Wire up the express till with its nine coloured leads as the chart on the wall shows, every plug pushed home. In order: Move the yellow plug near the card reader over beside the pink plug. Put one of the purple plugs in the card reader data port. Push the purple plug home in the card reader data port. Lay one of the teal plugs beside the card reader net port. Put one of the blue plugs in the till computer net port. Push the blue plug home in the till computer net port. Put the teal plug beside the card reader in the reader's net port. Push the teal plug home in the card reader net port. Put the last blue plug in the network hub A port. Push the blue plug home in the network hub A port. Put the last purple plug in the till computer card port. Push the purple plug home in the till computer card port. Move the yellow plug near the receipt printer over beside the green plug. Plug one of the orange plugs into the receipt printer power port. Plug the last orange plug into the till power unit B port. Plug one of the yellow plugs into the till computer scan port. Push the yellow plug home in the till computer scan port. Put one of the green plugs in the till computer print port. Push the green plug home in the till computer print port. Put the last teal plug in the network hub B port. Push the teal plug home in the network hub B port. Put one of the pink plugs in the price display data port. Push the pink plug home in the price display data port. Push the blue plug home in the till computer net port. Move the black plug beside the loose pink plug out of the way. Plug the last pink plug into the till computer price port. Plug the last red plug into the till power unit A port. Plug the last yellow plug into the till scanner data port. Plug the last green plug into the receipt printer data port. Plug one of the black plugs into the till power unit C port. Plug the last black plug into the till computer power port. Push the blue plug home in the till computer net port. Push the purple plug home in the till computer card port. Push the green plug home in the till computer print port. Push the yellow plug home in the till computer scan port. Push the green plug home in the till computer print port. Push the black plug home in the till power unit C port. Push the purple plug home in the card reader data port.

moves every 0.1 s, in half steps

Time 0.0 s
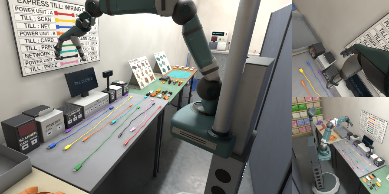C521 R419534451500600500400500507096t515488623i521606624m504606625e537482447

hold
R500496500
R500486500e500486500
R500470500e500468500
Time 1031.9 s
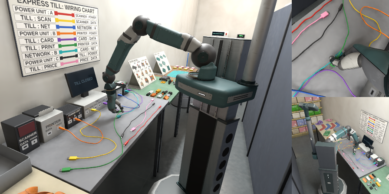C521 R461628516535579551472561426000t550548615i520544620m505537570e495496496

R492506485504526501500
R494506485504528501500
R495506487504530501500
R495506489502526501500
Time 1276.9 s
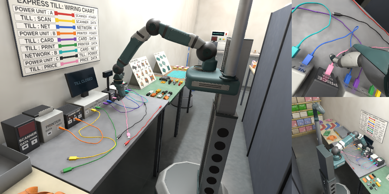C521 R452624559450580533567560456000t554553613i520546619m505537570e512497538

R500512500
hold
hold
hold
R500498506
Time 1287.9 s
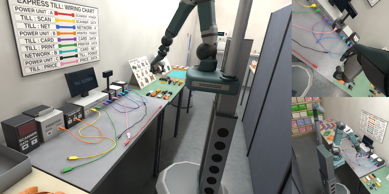C521 R526574565533594494414532540010t517529607i518565607m506543574e576443530

R500500502
B499500500
B491500500
B480500500
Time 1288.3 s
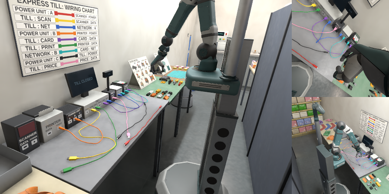C521 R527575565533594494414532540010t517529607i518565607m506543574e577443530

B473500499
R506498499 B477500499
B489500500
B498500505
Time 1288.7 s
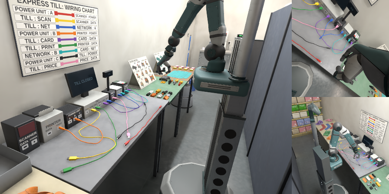C521 R537574563532594494414532540010t517529607i518565607m506543574e586443527

B501500512
B501500520
B501500528
B500500535
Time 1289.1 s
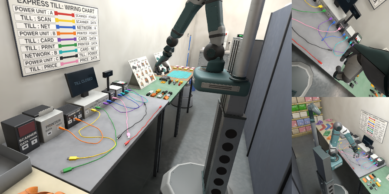C521 R534574559533594496412532535010t517529607i518565607m506543574e585443526

B500500541
R500500498 B500500548
B500500554
B500500559
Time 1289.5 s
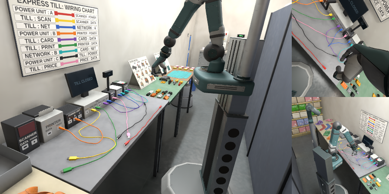C521 R528575547533594501408532523010t517529607i518565607m506543574e583443522

R500500500500500500500 B500500564
B500500569
B500500574
B500500577
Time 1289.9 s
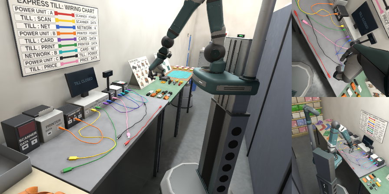C521 R523575531533594506406532506010t517529607i518565607m506543574e582443515

B500500580
B500500582
B500500584
B500500585
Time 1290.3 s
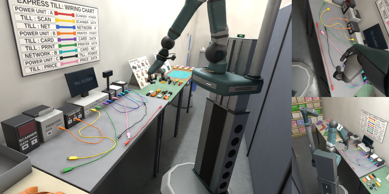C521 R521575509530594514407532483010t517529607i518565607m506543574e582443508

B500500585
B500500584
B500500584
B500500582
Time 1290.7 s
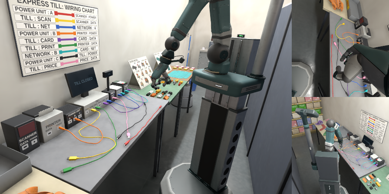C521 R526575483525594522415532458010t517529607i518565607m506543574e584443500

B500500579
B500500576
B500500572
B500500568
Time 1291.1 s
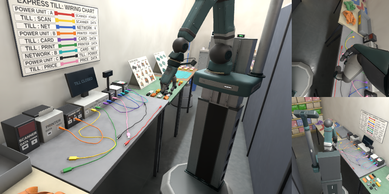C521 R535575464519594527427532439010t517529607i518565607m506543574e588443494

B500500563
B500500558
B500500552
B500500545
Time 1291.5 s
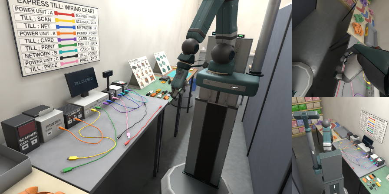C521 R545575451514594530439532428010t517529607i518565607m506543574e592443490

B500500538
B500500532
B500500525
B500500518
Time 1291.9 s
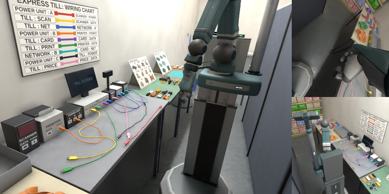C521 R551575445511594531446532422010t517529607i518565607m506543574e595443488

R499500502 B500500510
B501500504
B507500500
R500500498 B516500499
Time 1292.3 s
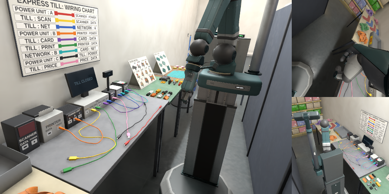C521 R553574443510594531448532421010t517529607i518565607m506543574e595443486

B526500499
B534500500
B542500500
B550500500
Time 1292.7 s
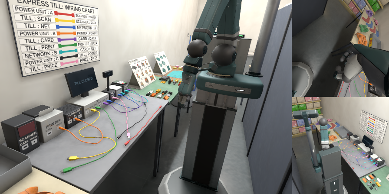C521 R547574430510594531448532421010t517529607i518565607m506543574e589443474

B556500500
B562500500
B566500501
B569500501
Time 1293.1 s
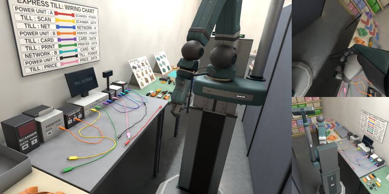C521 R536574407510594531448532421010t517529607i518565607m506543574e578443450

B570500500
B570500500
B569500500
B567500501
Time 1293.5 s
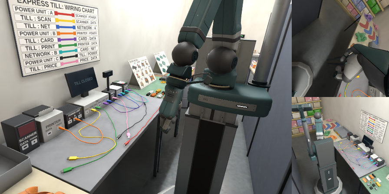C521 R524575379510594531448532421010t517529607i518565607m506543574e566443422

B563500500
B558500500
B552500500
B546500501
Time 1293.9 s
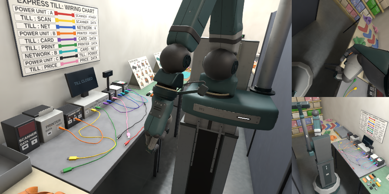C521 R513575355511594532448532421010t517529607i518565607m506543574e555443399

B538500500
B529500500
B520500500
B510500500
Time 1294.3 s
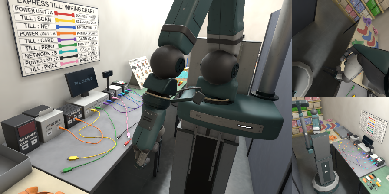C521 R508575343511594532448532421010t517529607i518565607m506543574e550443387

B503500497
B500500489
B500500476
B500500462
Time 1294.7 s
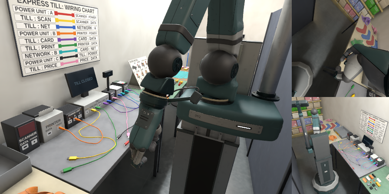C521 R506574344511594531446532422010t517529607i518565607m506543574e549443387

R498500500 B500500451
B500500442
B500500434
B500500428
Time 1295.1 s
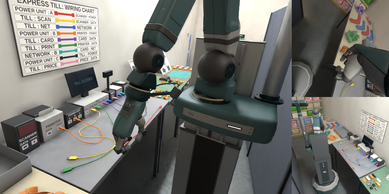C521 R495574356516594529433532433010t517529607i518565607m506543574e545443391

B500500424
B500500423
B500500424
B500500427
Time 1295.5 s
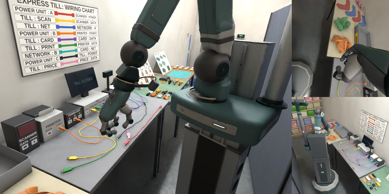C521 R484574374523594524420532450010t517529607i518565607m506543574e541443396

B500500431
B500500439
B500500448
B500500459
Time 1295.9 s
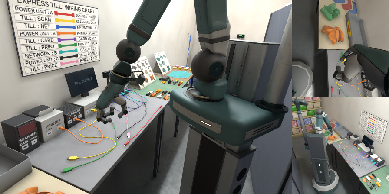C521 R478574391527594520412532465010t517529607i518565607m506543574e538443402

B500500470
R500500500 B500500483
hold
hold
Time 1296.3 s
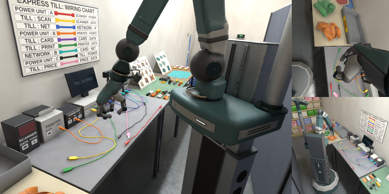C521 R477575396528594518410532471010t517529607i518565607m506543574e537443404

R500500500
hold
hold
R490514519500506502500
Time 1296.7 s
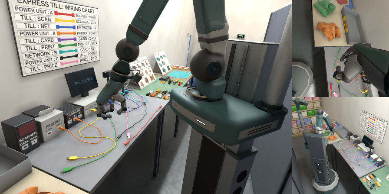C521 R477575396528594518410532471010t517529607i518565607m506543574e537443404

R483528537500512506500
R478540551500516508500
R479542557500518508500
R481538556502516508500
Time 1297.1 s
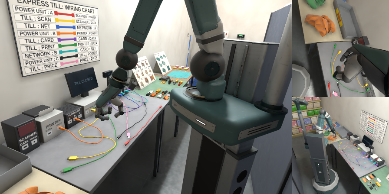C521 R473583406525596515405527482010t517529607i518565607m506543574e527446406

R482532552501514506500
R477528547501512506500
R472528546501512506500
R482532550502514508500
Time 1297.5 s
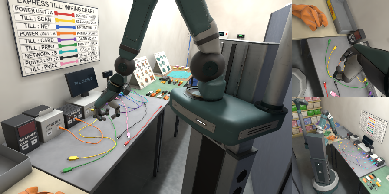C521 R468589415523596513403524491010t517529607i518565607m506543574e518450410

R492538560502516508500
R503548571502520510500
R508556582505524511500
R516560582505524511500
